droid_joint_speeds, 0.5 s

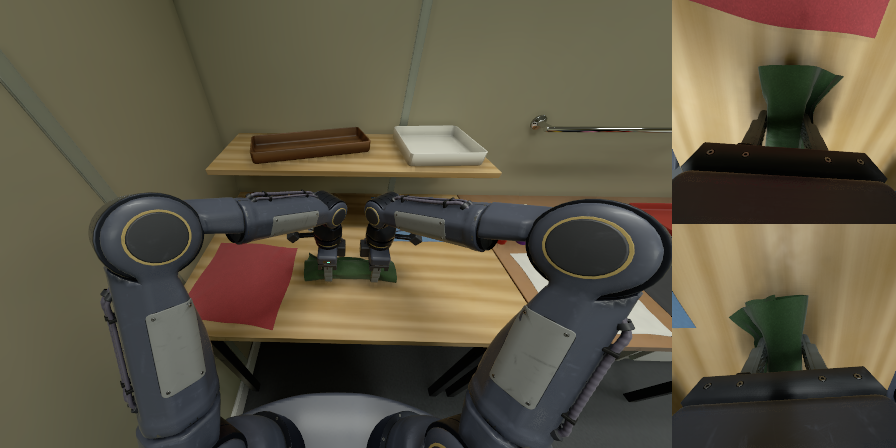R joints -12 28 11 98 -26 65 -53, 445 -108 16, 0 0 -100, -100 3 0, 45. L joints -24 36 10 91 -25 66 -47, 449 20 15, 0 0 -100, 100 -3 0, 45. Torso joints 309. Base. Head 0 42. Camera 56 0 549, 74 0 -67, 0 -100 0

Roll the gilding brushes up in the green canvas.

[0.02, 0.05, 0.00, -0.07, 0.04, 0.08, -0.04, 0.45, 0.03, 0.04, 0.01, -0.07, 0.04, 0.07, -0.04, 0.45, 0.000, 0.000, 0.000, 0.000, 0.00, 0.00]
